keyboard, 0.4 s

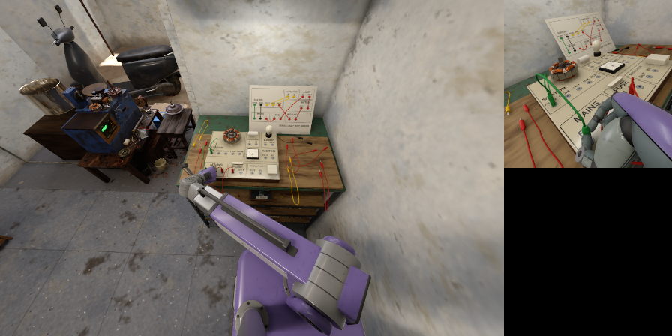R -245 748 516, -40 70 60, 88 10 47, 0, tips 18 37 104, 20 57 103, 7 33 70, -8 29 64, -17 31 56. Base. Head 2 55. Camera 1666, 0 81 58, 100 0 0

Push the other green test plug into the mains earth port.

> a1 f2
